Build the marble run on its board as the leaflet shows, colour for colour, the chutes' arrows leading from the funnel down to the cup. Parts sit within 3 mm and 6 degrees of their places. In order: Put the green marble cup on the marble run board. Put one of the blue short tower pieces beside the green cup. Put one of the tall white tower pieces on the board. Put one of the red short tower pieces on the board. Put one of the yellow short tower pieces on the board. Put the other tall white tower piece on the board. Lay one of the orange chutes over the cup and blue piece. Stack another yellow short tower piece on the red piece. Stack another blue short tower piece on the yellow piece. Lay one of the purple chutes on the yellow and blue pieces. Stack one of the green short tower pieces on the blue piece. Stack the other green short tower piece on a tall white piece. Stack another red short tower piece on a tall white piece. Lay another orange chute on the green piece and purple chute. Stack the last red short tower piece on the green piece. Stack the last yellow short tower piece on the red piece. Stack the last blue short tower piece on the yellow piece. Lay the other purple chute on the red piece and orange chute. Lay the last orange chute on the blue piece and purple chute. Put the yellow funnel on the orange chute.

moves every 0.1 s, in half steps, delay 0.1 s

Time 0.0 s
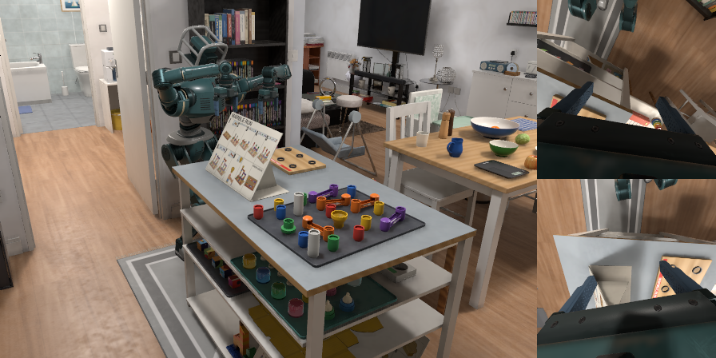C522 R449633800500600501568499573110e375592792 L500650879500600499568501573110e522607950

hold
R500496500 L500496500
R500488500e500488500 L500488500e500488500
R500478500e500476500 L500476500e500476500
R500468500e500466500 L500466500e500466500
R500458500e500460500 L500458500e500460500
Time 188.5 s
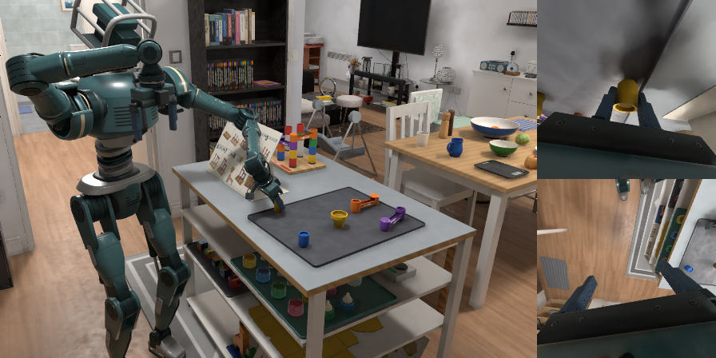C522 R424587552500600501560499580110e351545536 L512685647543586526449500586036e478615704

L509418508e513458519
L516400516500498500500e511454526
L532398533500496500500
L549404553501494502500
L565420569
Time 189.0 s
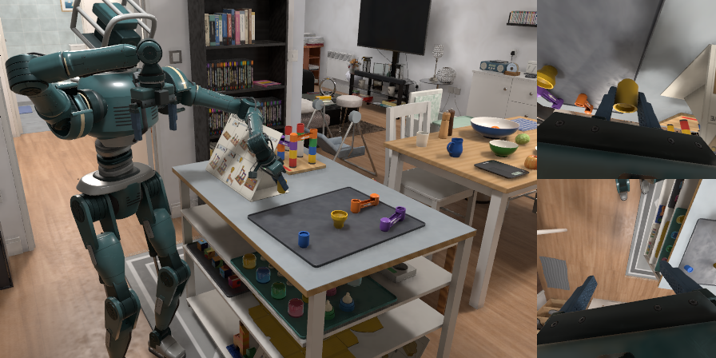C522 R424587552500600501560499580110e351545536 L518661652543587526448500585036e480603713

L576436580500496500500
L580448587500494500500
L581454591500494500500
L576456595500494500500e487470542
L567460600501494497500e486472541
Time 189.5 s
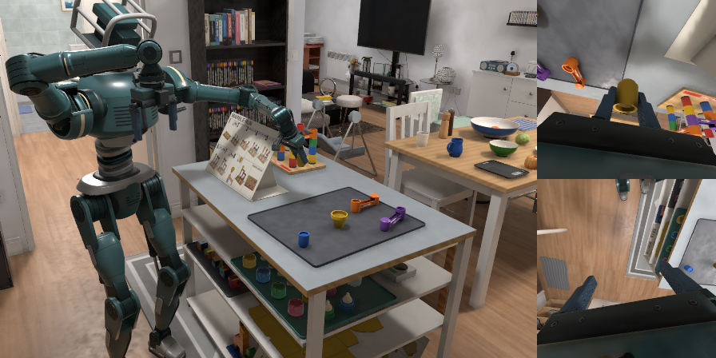C522 R424587552500600501560499580110e351545536 L538645675540587528444500583036e477595726

L557462607501494497500e481476544
L545468614500496500500
L534472619500494500500
L523478623500494500500
L511484627500494500500
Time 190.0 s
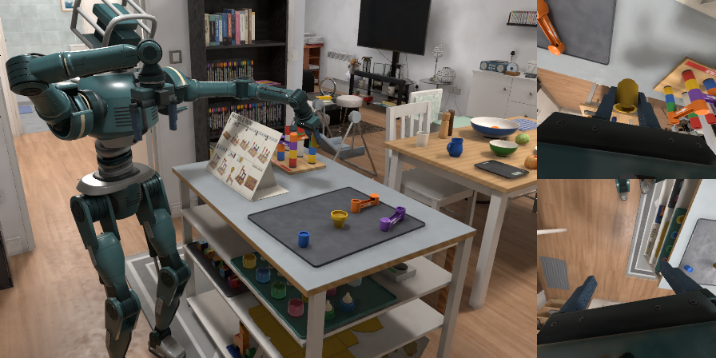C522 R424587552500600501560499580110e351545536 L551636707539587530439500579036e470589739

L500488626500494500500
L488492627502494499500
L479496625502494499500
L473500625500494500500
L470502624500494500500
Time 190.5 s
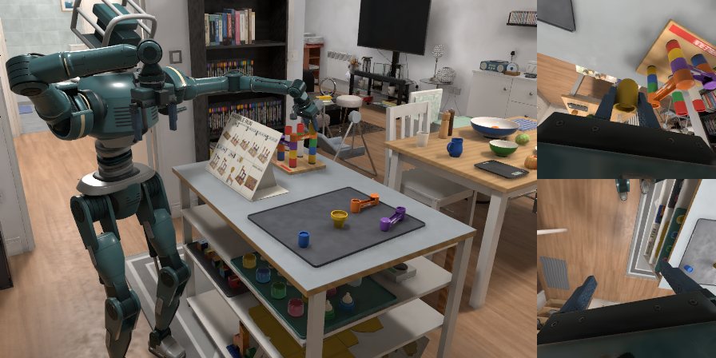C522 R424587552500600501560499580110e351545536 L548633741538587532435500576036e456585753

L468502625500494500500
L468502625500494500500
L468502625500494500500
L467502623500494500500
L467502623500494500500e470496517
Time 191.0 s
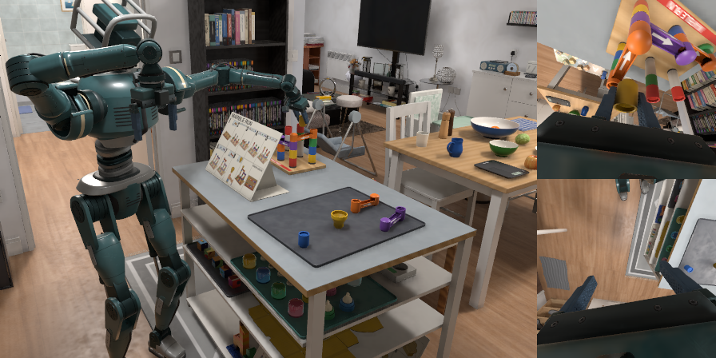C522 R424587552500600501560499580110e351545536 L539634776536587534431500572036e444579761

L470502624e479504511
L470504624502496499500
L469506620
L471516609501496502500
L477528594
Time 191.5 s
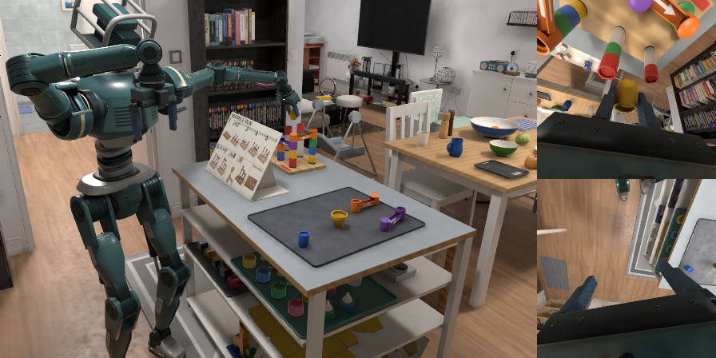C522 R424587552500600501560499580110e351545536 L531636810535587536428500570036e443581762

L486534559
L494532525502500499500
L500520506
L501508502
hold
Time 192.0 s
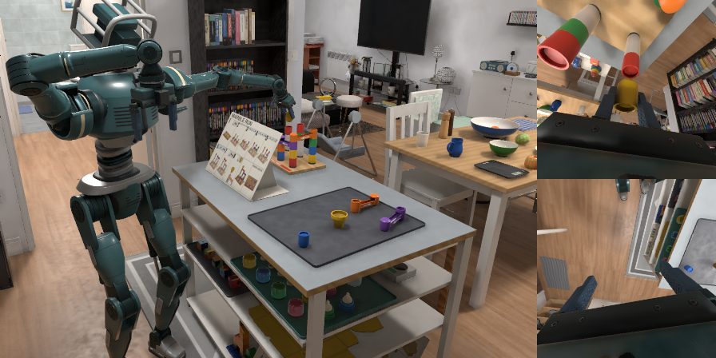C522 R424587552500600501560499580110e351545536 L528643821534586537428500569036e447584760

hold
hold
L497512499501500497500
L495522497
L496528499501500497500
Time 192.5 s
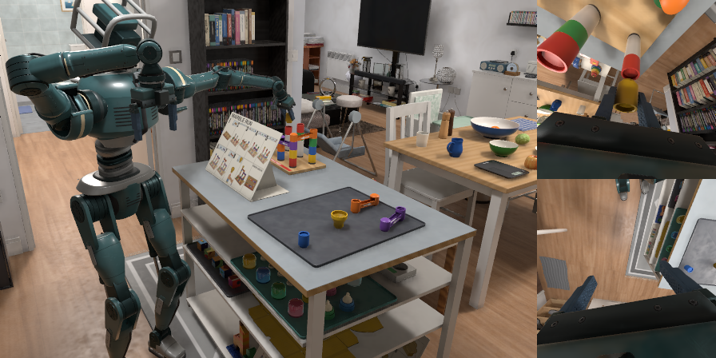C522 R424587552500600501560499580110e351545536 L528646820535586537428500569036e446583761

L498526501
L500522500
L500516500
L500512500
L500508500
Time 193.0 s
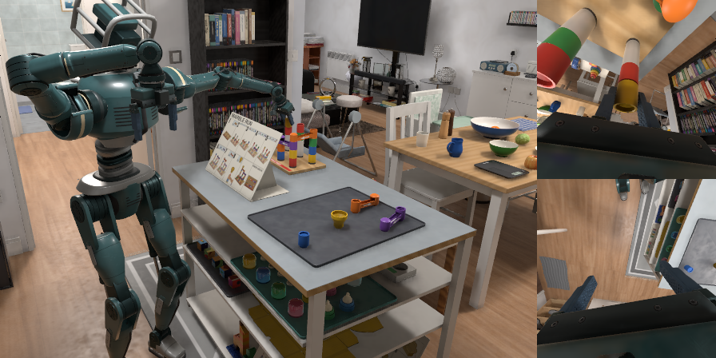C522 R424587552500600501560499580110e351545536 L527651821536586537427500569036e447585760

hold
hold
hold
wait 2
L500502500500500500521
hold
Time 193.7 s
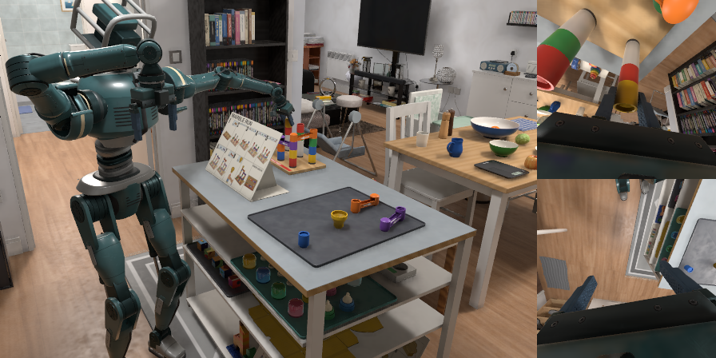C522 R424587552500600501560499580110e351545536 L527652821536586537427500569040e447585760

L502500499
hold
hold
hold
L500488500
L500464500
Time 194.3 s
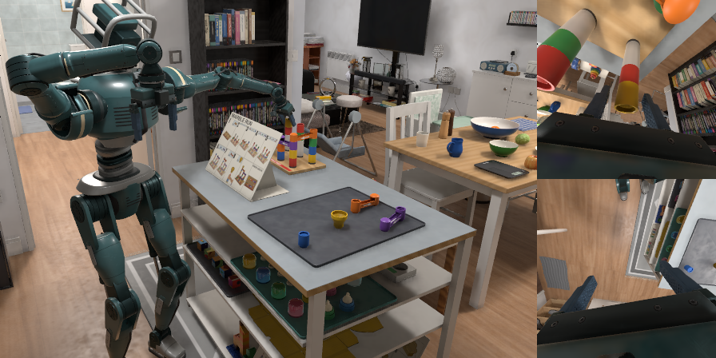C522 R424587552500600501560499580110e351545536 L528651820536586537428500569057e447584760

L503444484499502503500
L513434456499508503500
L523448425499512504500
L531478397499514504500
L538504380497516505500
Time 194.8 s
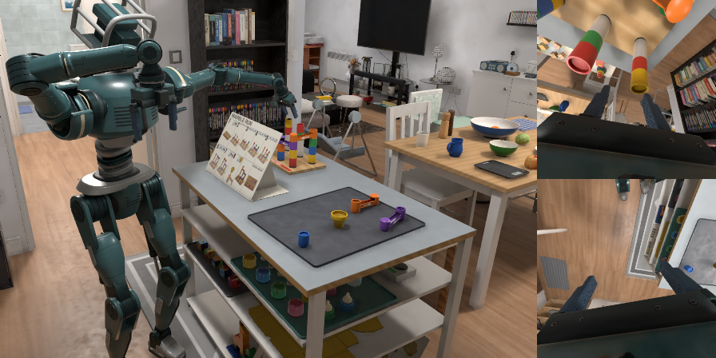C522 R423587552500600501560499580110e351545536 L531638808536587534432499573057e442580763

L538516375498518507500
L539522371498518507500
L538522373497520505500
L538522373496522506500
L536520376496524508500
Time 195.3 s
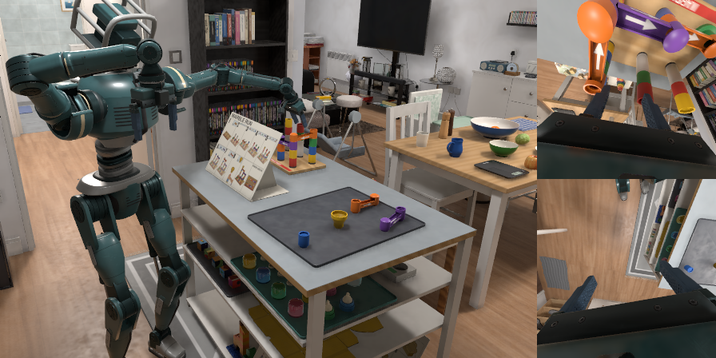C522 R424587552500600501560499580110e351545536 L542642774537589527446497584057e448581759

L538520373497526505500
L538520373497526505500
L538520375497526505500
L538520375497526505500
L536520376497528503500e547518452
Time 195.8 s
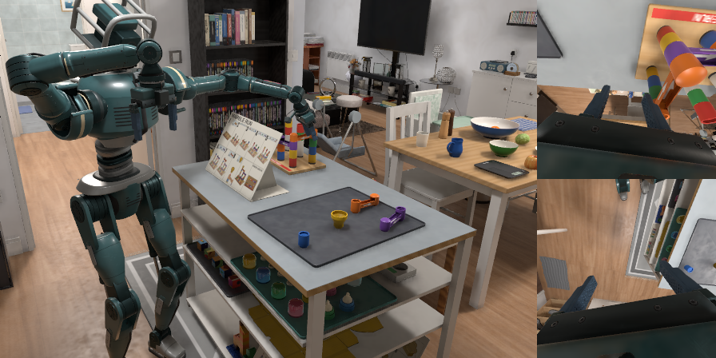C522 R424587552500600501560499580110e351545536 L552647740537592516468497595057e461588749

L535520372495528504500e549514444
L531518373496528501500
L524518372496530501500
L518518372498530501500
L510516368497528499500
